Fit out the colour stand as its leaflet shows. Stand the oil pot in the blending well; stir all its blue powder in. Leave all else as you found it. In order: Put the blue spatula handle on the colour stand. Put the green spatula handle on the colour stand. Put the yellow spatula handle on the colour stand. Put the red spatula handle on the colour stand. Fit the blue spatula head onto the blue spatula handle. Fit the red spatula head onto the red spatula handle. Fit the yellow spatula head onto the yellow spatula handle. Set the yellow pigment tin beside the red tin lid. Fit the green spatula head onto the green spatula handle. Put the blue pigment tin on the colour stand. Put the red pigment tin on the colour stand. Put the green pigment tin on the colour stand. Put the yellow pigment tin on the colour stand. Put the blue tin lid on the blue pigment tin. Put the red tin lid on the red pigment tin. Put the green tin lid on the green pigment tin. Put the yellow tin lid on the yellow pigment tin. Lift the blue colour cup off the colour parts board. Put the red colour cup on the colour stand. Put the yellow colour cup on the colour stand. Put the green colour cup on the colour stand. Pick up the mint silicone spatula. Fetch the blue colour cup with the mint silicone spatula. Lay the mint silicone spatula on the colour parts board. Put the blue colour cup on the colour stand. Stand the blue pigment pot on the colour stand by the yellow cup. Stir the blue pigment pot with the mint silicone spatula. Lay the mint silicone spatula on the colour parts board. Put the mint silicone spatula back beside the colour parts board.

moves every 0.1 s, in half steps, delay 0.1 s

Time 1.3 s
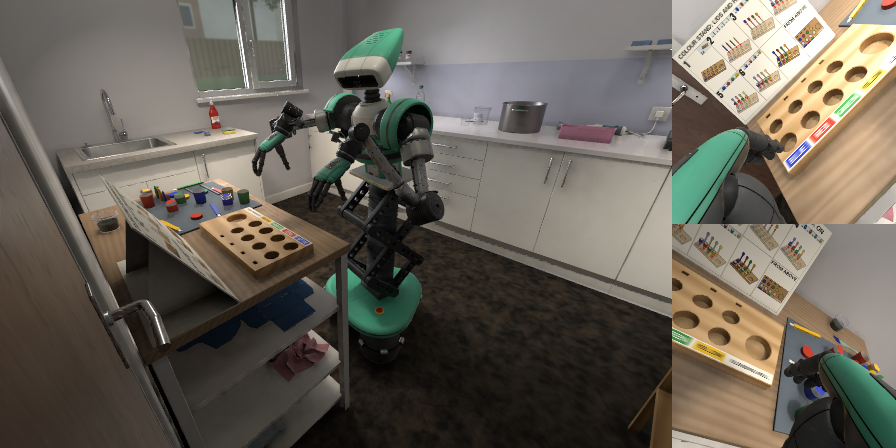C528 R439585522500600500416500446096t515488623i521606624m504606625r487607622l472604602e433563613 L491593462500600500585500552096t515512623i521394624m504394625r487393622l472396602e569606472

hold
R500494500e500490502 L500494500
R502482500e500470506 L500482500e504482498
R502466502e505446510 L502466502e510464497
R502454502e507432512 L502454502e512448499
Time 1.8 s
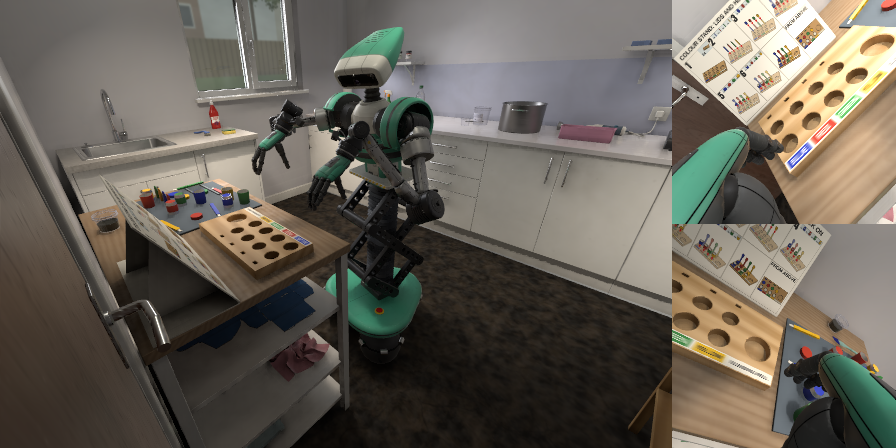C528 R440582522500600500416500446096t515488623i521606624m504606625r487607622l472604602e433558614 L491590462500600500585500552096t515512623i521394624m504394625r487393622l472396602e570602471

R502444502498500502500e509426511 L502444502498500502500e510440497
R500442502e509430509 L502444500e506442496
R500450500500500500500e509440507 L500450500500500500500e504448498
R498456500e508444505 L498456500e504450502
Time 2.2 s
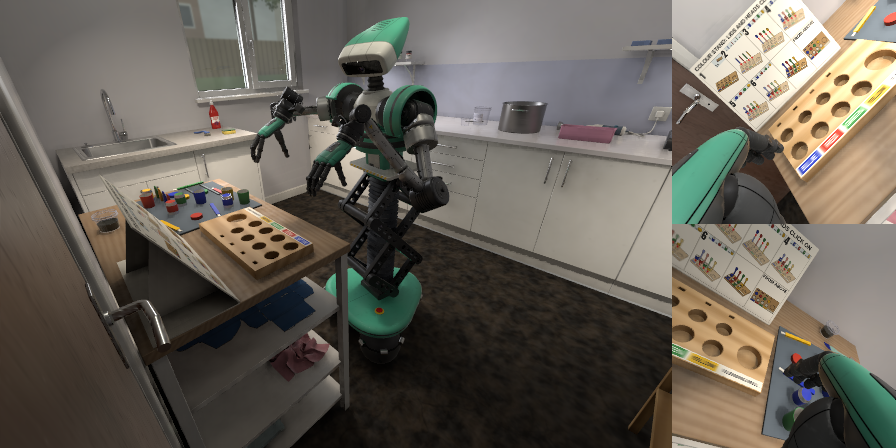C528 R440571522499600499416499446096t515488623i521606624m504606625r487607622l472604602e435544616 L491579462500600499585501552096t515512623i521394624m504394625r487393622l472396602e571591471

R500458500e508444505 L498458500e508450503
R500458500e509446507 L500458500e508450503
R500454500e508444505 L502454500e506448502
R500456500e508446505 L502456500e508450501
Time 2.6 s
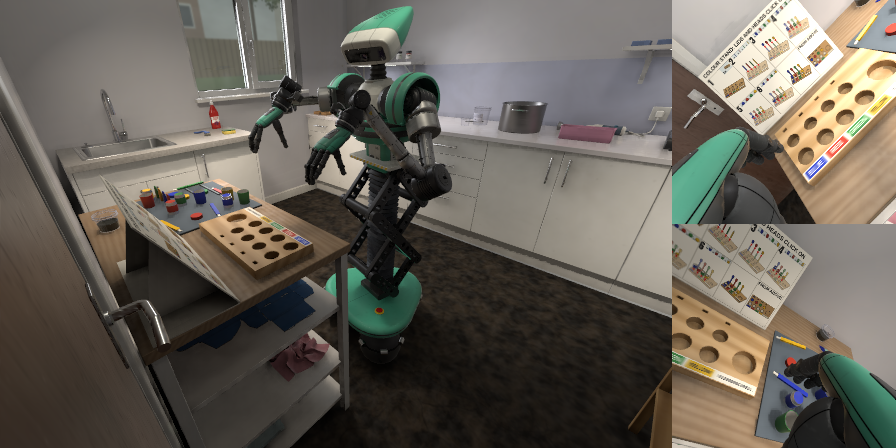C528 R440562522500600500416500446096t515488623i521606624m504606625r487607622l472604602e437533617 L491570462500600499585501552096t515512623i521394624m504394625r487393622l472396602e572581471

R500458500e506448506 L500458500e508450501
R500460500e506448506 L498458500e506450502
R498458500e506446504 L498458500e506450502
R498462500e506448504 L500462500e510452501
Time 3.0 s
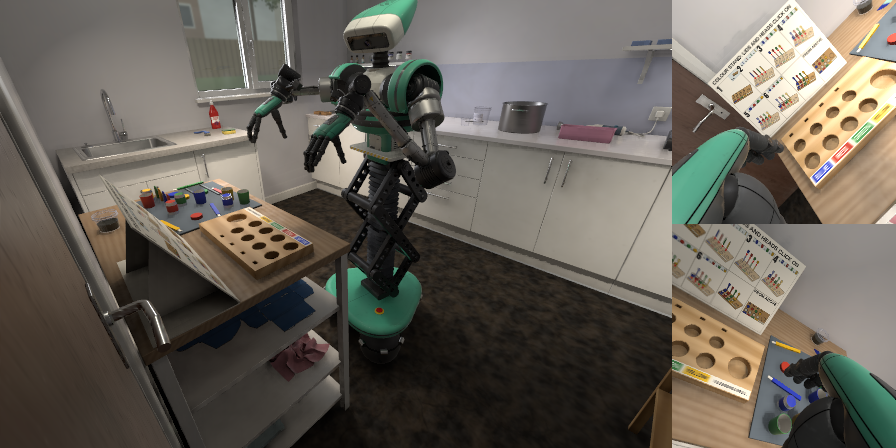C528 R439553522500600500416500446096t515488623i521606624m504606625r487607622l472604602e438522618 L491561462500600499585500552096t515512623i521394624m504394625r487393622l472396602e573570471

R500472500500500498500e506456504 L500472500e514456505
Re504470504 L500486500e512472503
R500496500 Le506488502
hold
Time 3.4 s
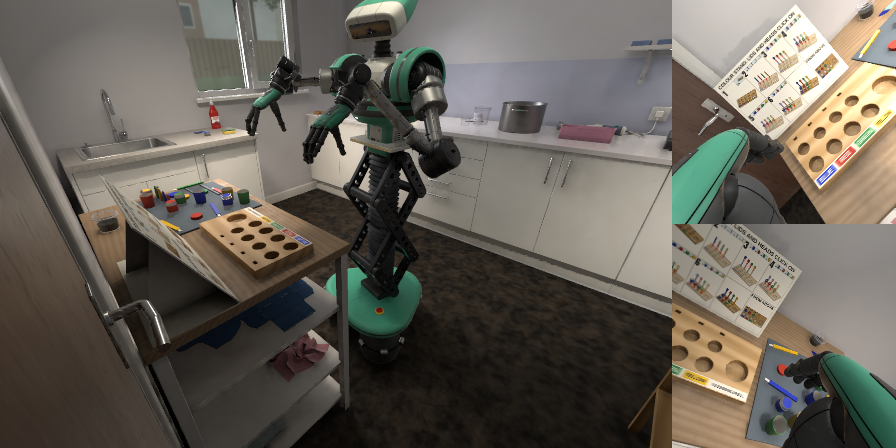C528 R440550522501600500416500446096t515488623i521606624m504606625r487607622l472604602e439515618 L491558462500600499585500552096t515512623i521394624m504394625r487393622l472396602e576564472

hold
hold
hold
B500500501
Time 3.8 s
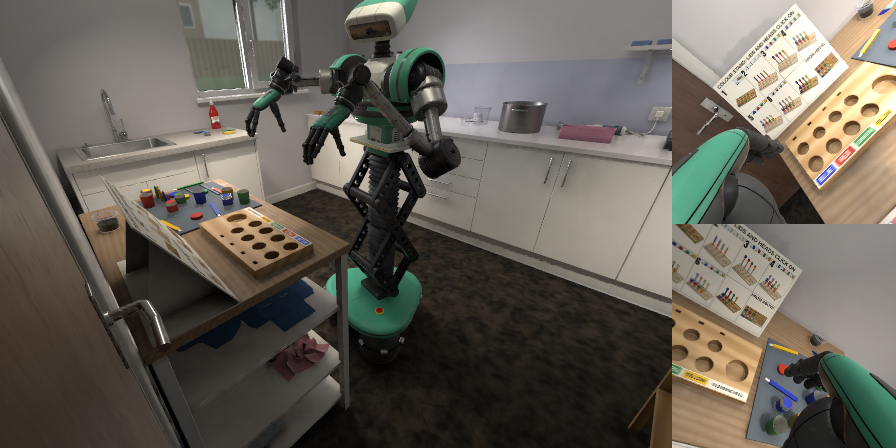C528 R439550522501600500416500446096t515488623i521606624m504606625r487607622l472604602e439515618 L491558462500600499585500552096t515512623i521394624m504394625r487393622l472396602e576565472

B501498508
B503496518
B505493531
B508491542
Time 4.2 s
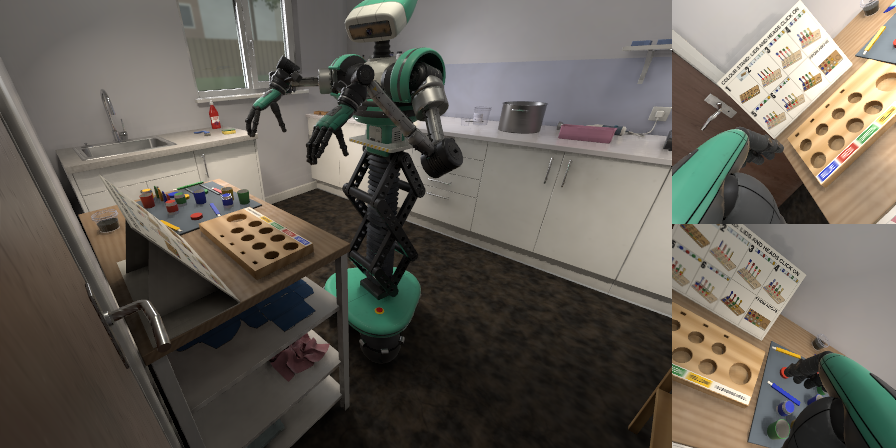C528 R441550518500600500418500443096t515488623i521606624m504606625r487607622l472604602e435515614 L495558460500600499583501556096t515512623i521394624m504394625r487393622l472396602e579565474

B510489553
B511488562
B512486571
B514484577
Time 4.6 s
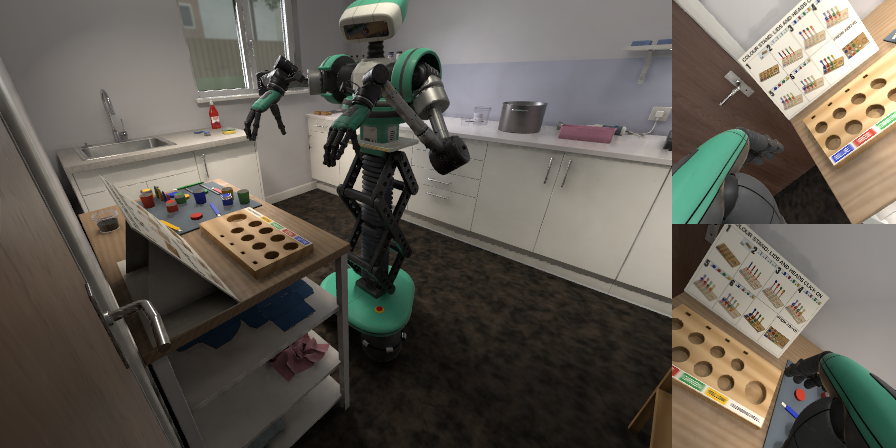C528 R445550503501600500429500430096t515488623i521606624m504606625r487607622l472604602e423515597 L508558455500600499572500569096t515512623i521394624m504394625r487393622l472396602e589565483

B515483582
B515483584
B515483585
L502500498502500500500 B515484583
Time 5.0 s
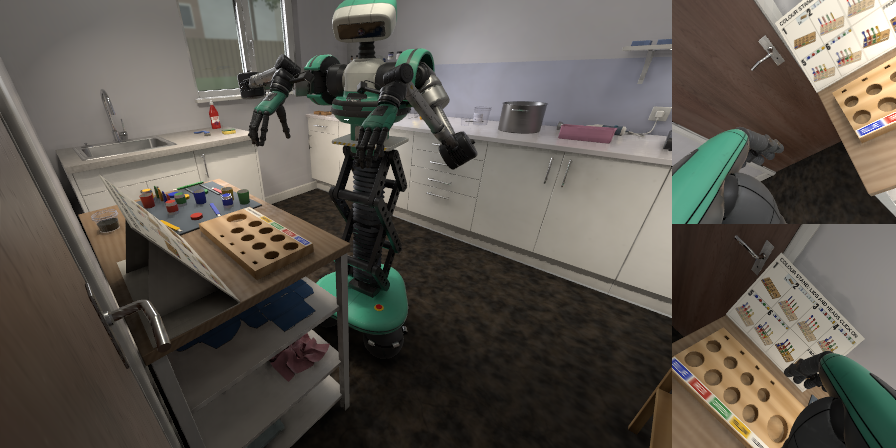C528 R455550484501600500447500415096t515488623i521606624m504606625r487607622l472604602e412515570 L527558452500600499554501584096t515512623i521394624m504394625r487393622l472396602e599565497

B514484580
B513485575
B512486568
L498498502 B511488560
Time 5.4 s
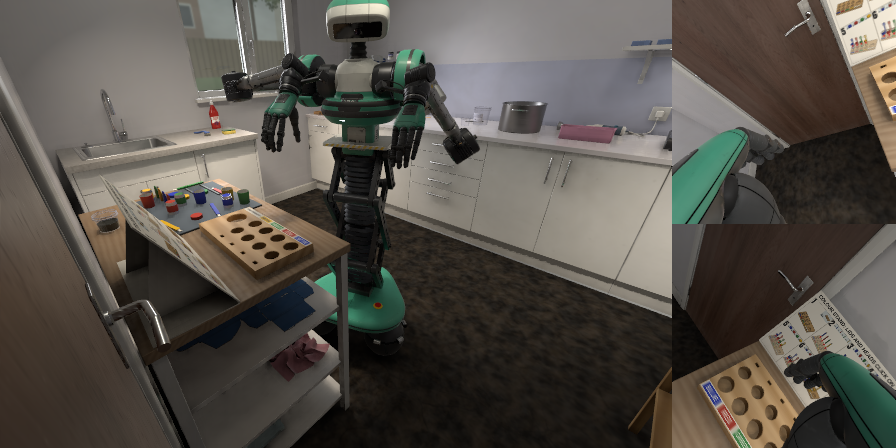C528 R468550469501600500466500406096t515488623i521606624m504606625r487607622l472604602e408515544 L546558453500600500535500594096t515512623i521394624m504394625r487393622l472396602e606565513

B509490550
B507492539
B505494527
B502497514
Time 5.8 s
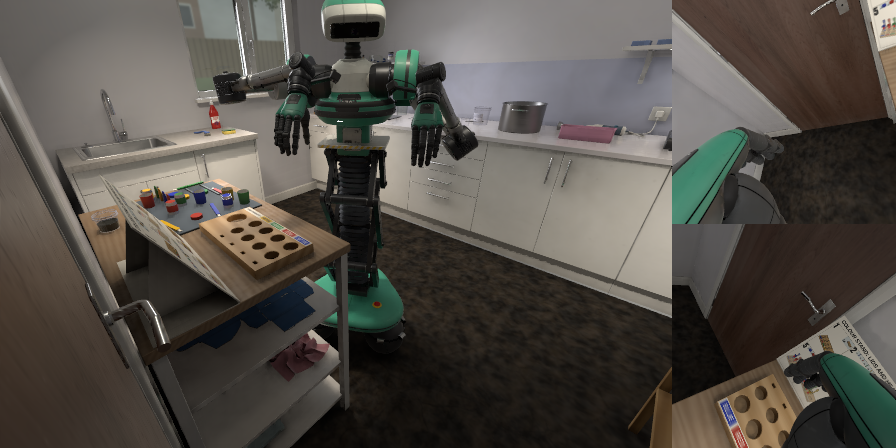C528 R476550462500600500477500403096t515488623i521606624m504606625r487607622l472604602e408515530 L555558455500600500524500597096t515512623i521394624m504394625r487393622l472396602e609565521

hold
hold
hold
hold
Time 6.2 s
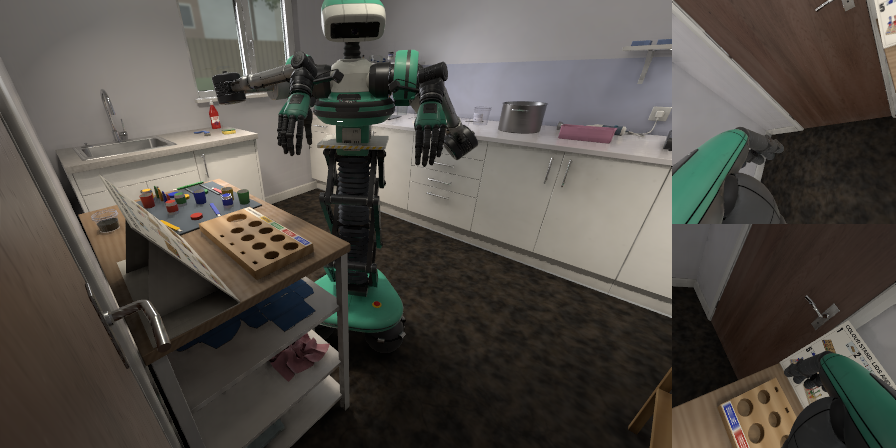C528 R477550462500600500478500402096t515488623i521606624m504606625r487607622l472604602e408515529 L556558456500600500523500597096t515512623i521394624m504394625r487393622l472396602e609565522

hold
hold
Ri499500500m500491500r500498500
Ri497500500m500470494r500475500l501490505
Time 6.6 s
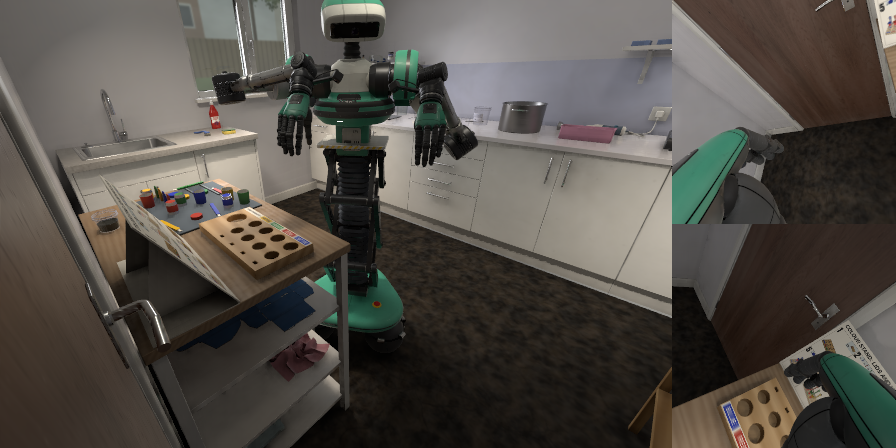C528 R477550461501600500478500402096t515488623i521606624m504605625r487606622l472604602e408515529 L556558455500600500523500597096t515512623i521394624m504394625r487393622l472396602e609565522

Ri495500500m501447474r501445484l504460505
Ri495500500m502448453r502440459l507437484
Rm502468456r503460446l506447458
Rr501486460l503474456
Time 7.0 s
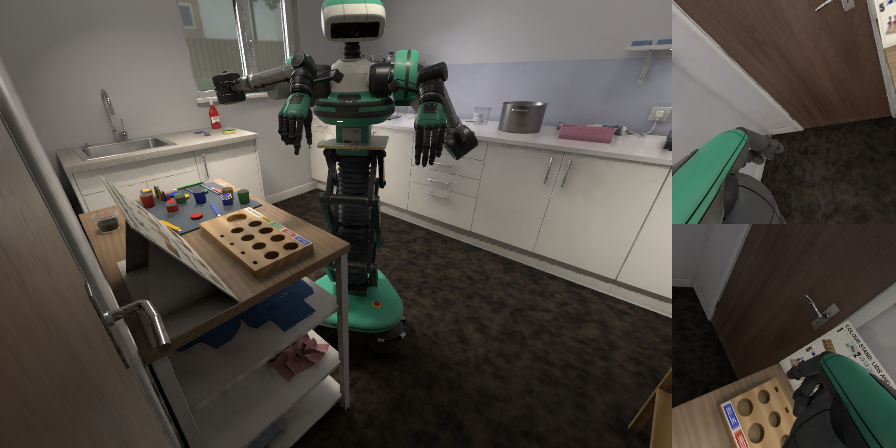C528 R477550462500600500478500402072t515488623i516605624m506545583r489542585l478542590e408515529 L556558455500600500523500597096t515512623i521394624m504394625r487393622l472396602e609565522

Rr501498482l501496471
hold
hold
R502500502r500500499l500500498
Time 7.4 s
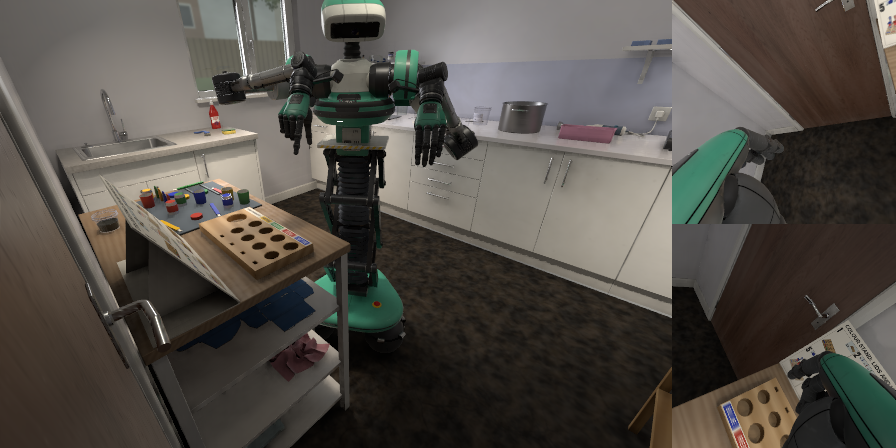C528 R477550462500600500478500402072t515488623i515605624m506543575r490540567l479538561e408515529 L556558455500600500523500597096t515512623i521394624m504394625r487393622l472396602e609565522

R504504504502500498500
R508508505506498494500
R513510509507496489500e496496504
R517512513511496485500e496492504
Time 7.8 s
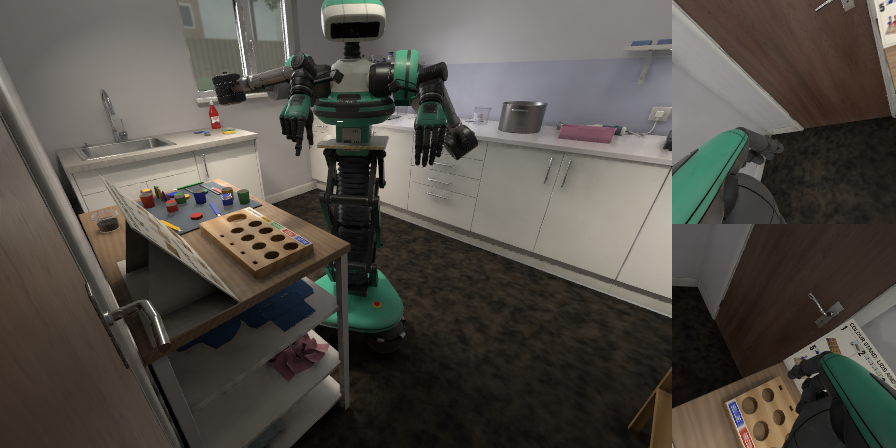C528 R479551463504600503479504402072t515488623i515605624m506543575r490540566l478539560e408516529 L556558455500600500523500597096t515512623i521394624m504394625r487393622l472396602e609565522

R521514519513498483500e496492504
R526518522517498479500e496496504
R530518526518498475500e494494506
R534516530522498468500e493494509
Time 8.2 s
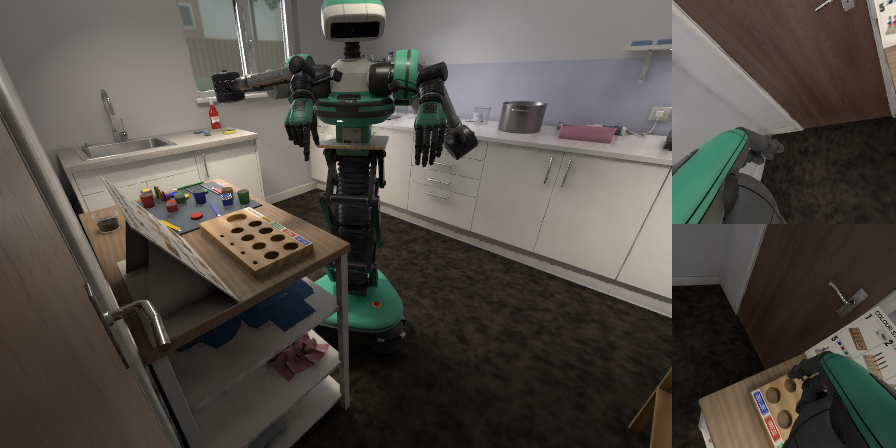C528 R484555468518597515483518403072t515488623i515605624m506543575r490540566l478539560e407514530 L556558455500600500523500597096t515512623i521394624m504394625r487393622l472396602e609565522

R538512534524500464500e491494511
R542508535527502460500e489492513
R547502537529506458500e489490513
R548492535531510454500e489494513
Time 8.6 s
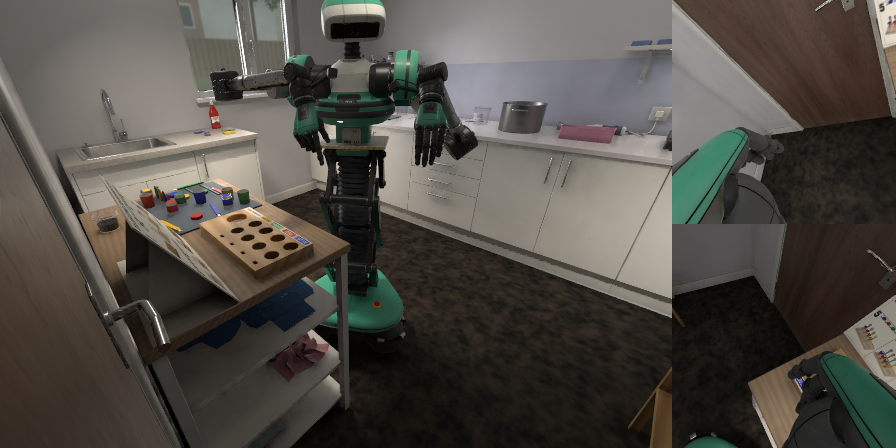C528 R494556475542585531489539409072t515488623i515605624m506543575r490540566l478539560e405513533 L556557455500600500523500597096t515512623i521394624m504394625r487393622l472396602e609564522

R548484533533514450500e487496515
R546472527536518445500e489492515
R543460519538522443500e487490517
R539448507540528439500e485490519
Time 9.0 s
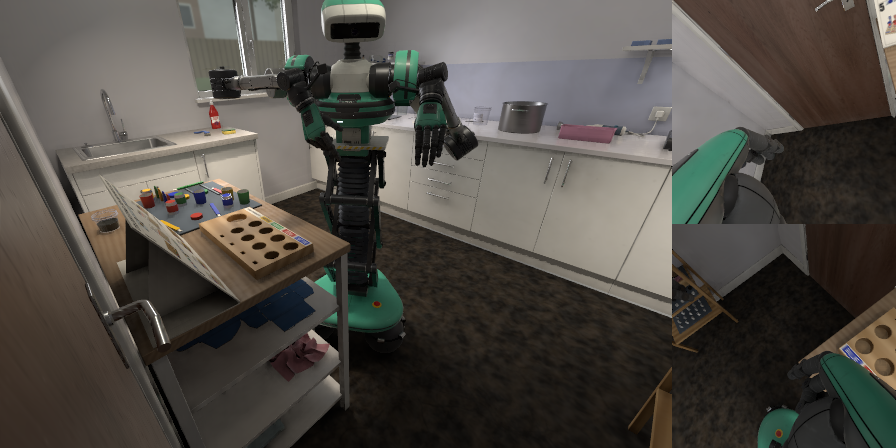C528 R504550482572555542497563422072t515488623i515605624m506543575r490540566l478539560e403511535 L556557455500600500523500597096t515512623i521394624m504394625r487393622l472396602e609564522

R532444496542534437500e483494521
R521436479544542437500e487494519
R507428461544548437500e487488521
R490428445546552437500e485492523 Le500498502
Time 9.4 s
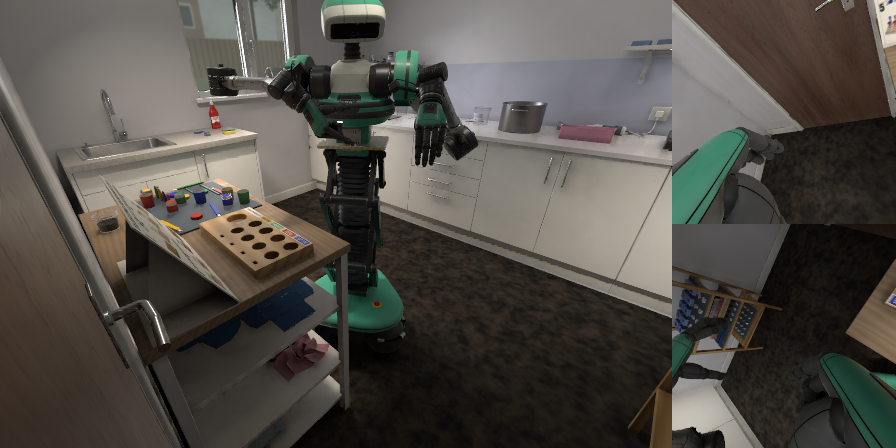C528 R510536478596507528510582444072t515488623i515605624m506543575r490540566l478539560e400509539 L556557455500600500523500597096t515512623i521394624m504394625r487393622l472396602e609564522

R471434430548558437500e485494523
R450446415552564436500e483498523
R427452403552568438500e486492525 Le500502496
R405478398554572440500e485498523
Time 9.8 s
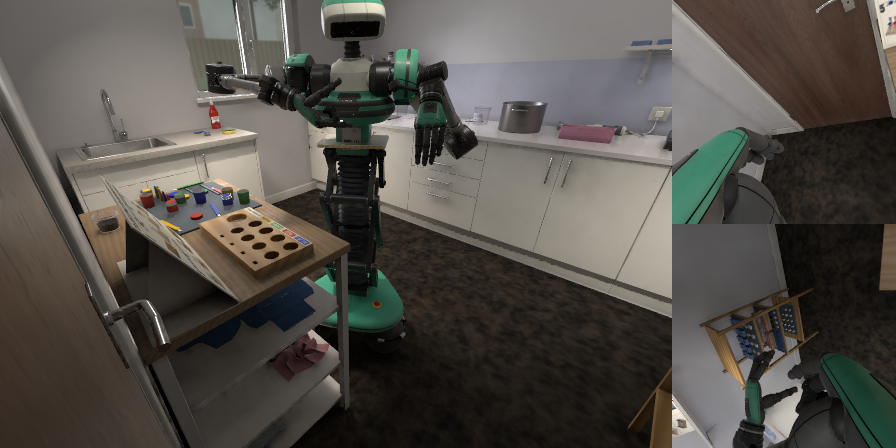C528 R502523459591464480528590468072t515488623i515605624m506543575r490540566l478539560e397508544 L556558455500600500523500597096t515512623i521394624m504394625r487393622l472396602e609565522

R385490399556576442500e486494527 Le500494502
R368516408560578444500e488494527 Le500496500
R353542422563578448500
R344564438563578450500
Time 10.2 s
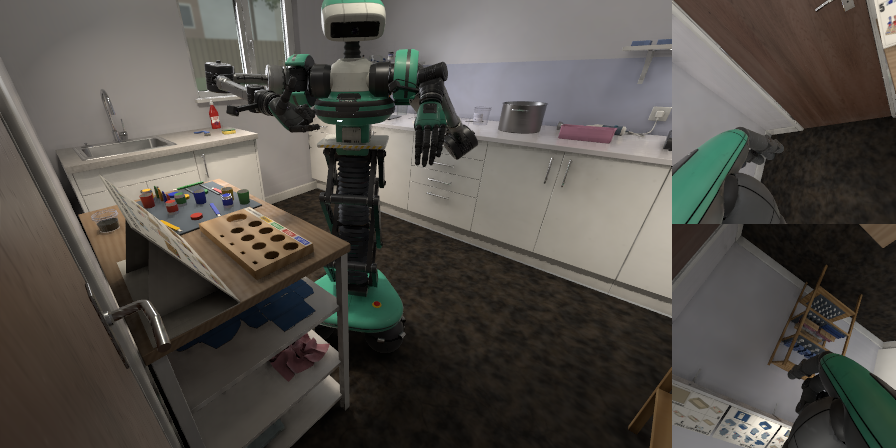C528 R475524438549458423549586484072t515488623i515605624m506543575r490540566l478539560e395506549 L556558455500600500523500597096t515512623i521394624m504394625r487393622l472396602e609564522

R339582460563578452500e488496529
R339600485565580456500e488500529
R342612510568578461500e490500527
R348616536568576467500e492498525
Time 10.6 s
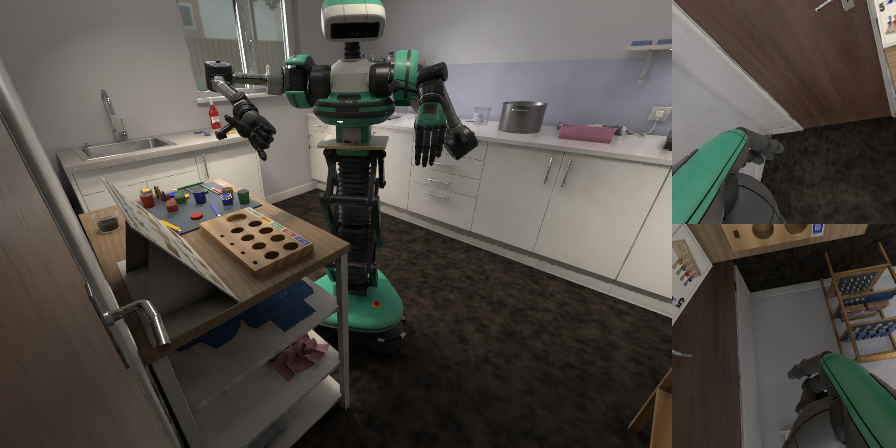C528 R440544432490493401566574488072t515488623i515605624m506543575r490540566l478539560e392506554 L556558455500600500523500597096t515512623i521394624m504394625r487393622l472396602e609565522

R350620560568572473500e492500525
R355616580571566481500e492504525
R360604599573558489500e493500522
R371594617576546495500
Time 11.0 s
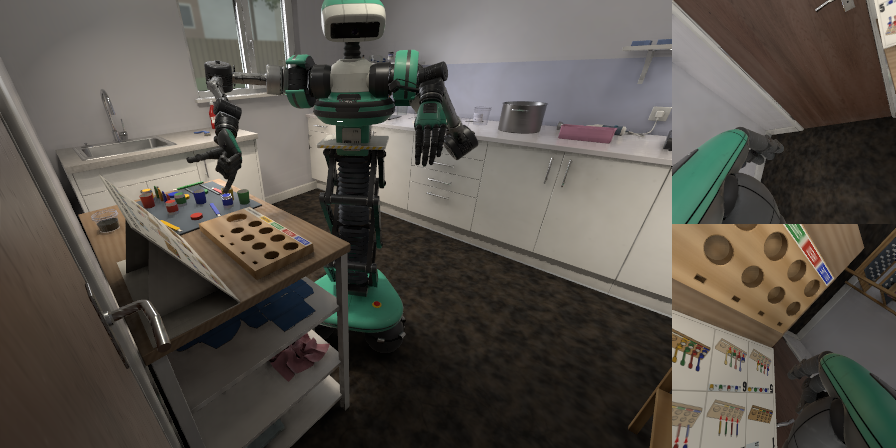C528 R408569447450541424571570491072t515488623i515605624m506543575r490540566l478539560e391506560 L556558455500600500523500597096t515512623i521394624m504394625r487393622l472396602e609564522

R386572624576532497500
R406552626574518493500
R426534621567508488500
R443522614561498482500e499496512
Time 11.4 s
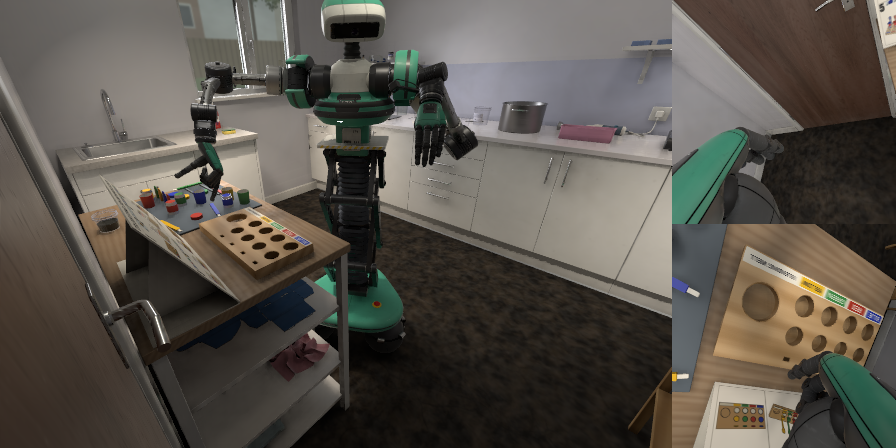C528 R388582473443572461574566515072t515488623i515605624m506543575r490540566l478539560e389508565 L556558455500600500523500597096t515512623i521394624m504394625r487393622l472396602e609565522

R459508603555492476500
R470498592546488471500
R481490583540486467500
R489486573532486466500
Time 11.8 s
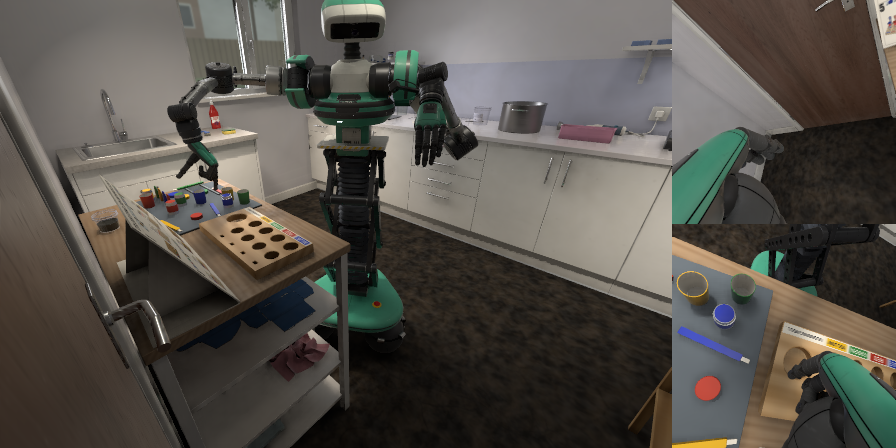C528 R382583494460591485582542539072t515488623i515605624m506543575r490540566l478539560e389508568 L556558455500600500523500597096t515512623i521394624m504394625r487393622l472396602e609565522

R494482563526486466500e500498506
R498480554520486467500
R501478544514488469500
R500482536510490471500
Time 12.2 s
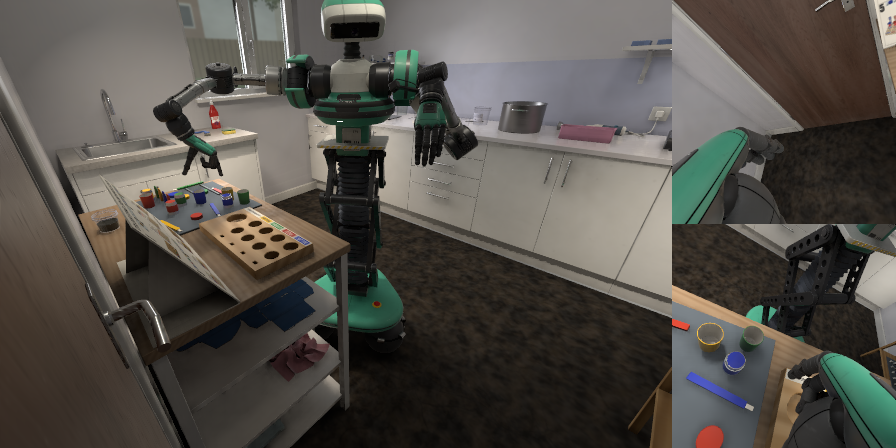C528 R382580506483599496585516551072t515488623i515605624m506543575r490540566l478539560e388508569 L556558455500600500523500597096t515512623i521394624m504394625r487393622l472396602e609565522

R500482530508490475500
R501486522505492480500
R501488516503494486500
R501492510501498492500
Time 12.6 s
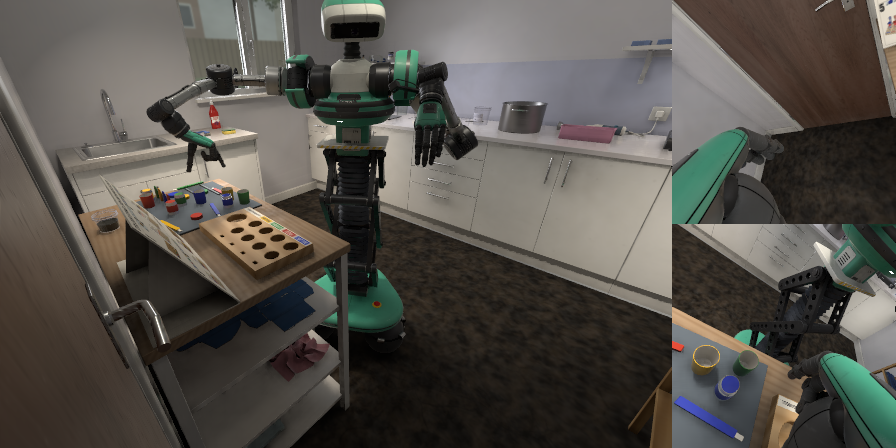C528 R383577511498600499583502556072t515488623i515605624m506543575r490540566l478539560e388509570 L556558455500600500523500597096t515512623i521394624m504394625r487393622l472396602e609565522

R500496504502498496500
hold
hold
hold
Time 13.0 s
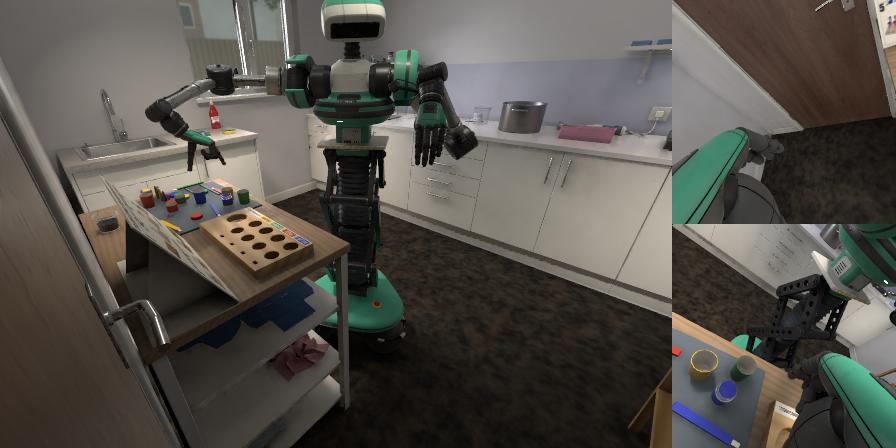C528 R383576511500600500582500557072t515488623i515605624m506543575r490540566l478539560e388509570 L556558455500600500523500597096t515512623i521394624m504394625r487393622l472396602e609565522

R500516498502500502500t500503501i500492502
R498536496506500506500t500508502i500486502
R495566492511500507500t500511501i500484497
R495586488513502509500t500512501i500488494
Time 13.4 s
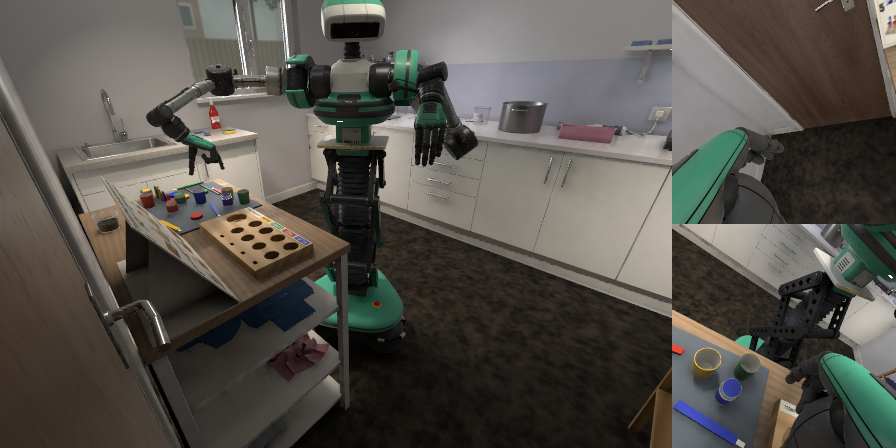C528 R382583510497600504582500557058t515495625i515592625m506543575r490540566l478539560e389510566 L556558456500600500523500597096t515512623i521394624m504394625r487393622l472396602e609565522

R495602488515502511500t500510498i500490487
R493608488515500511500t500509493i501489485
R493606490515500511500t500511487i501489489
R495598490513500511500t500511484i501490494
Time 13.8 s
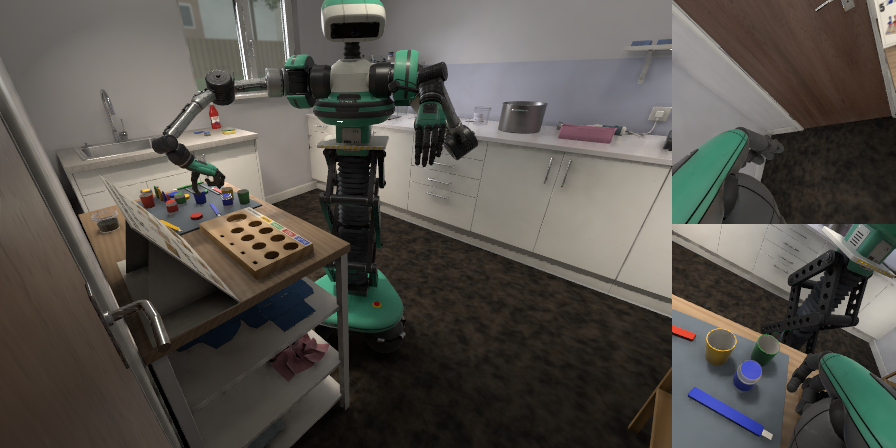C528 R381605509491598515583499556036t516509619i516577609m506543575r490540566l478539560e393518551 L556558455500600500523500597096t515512623i521394624m504394625r487393622l472396602e609565522

R497574492509500509500t501510488i501492499
R500550496504498506500t501511493
R498528498t500504499i500498499m500500499
R498516500500500502500t500508498i501491497m500500497r500501498l501501498
